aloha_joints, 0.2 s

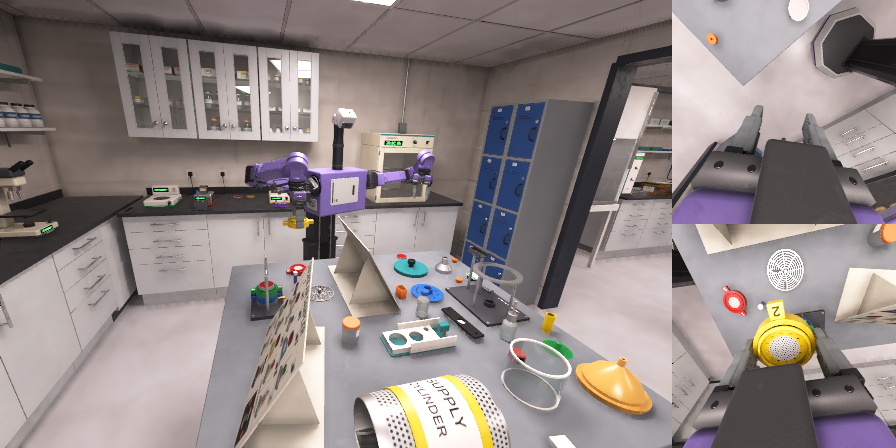R joints 155 73 40 89 -27 -129 -12, 460 -485 314, 0 1 -100, 93 -36 0, 80. L joints 103 77 104 117 -14 -148 34, 400 330 312, 0 0 -100, -94 -34 0, 58. Torso joints 821. Base. Camera 1355 -979 646, -76 57 -32, 59 80 4
[1.802, 1.341, 1.821, 2.043, -0.245, -2.577, 0.591, 0.62, 2.697, 1.268, 0.691, 1.554, -0.475, -2.249, -0.212, 0.85, 0.821, 0.000, 0.000, 0.000]

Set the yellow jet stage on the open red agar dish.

[1.802, 1.341, 1.820, 2.043, -0.245, -2.578, 0.592, 0.62, 2.651, 1.318, 0.690, 1.472, -0.574, -2.214, -0.345, 0.78, 0.821, 0.000, 0.000, 0.000]
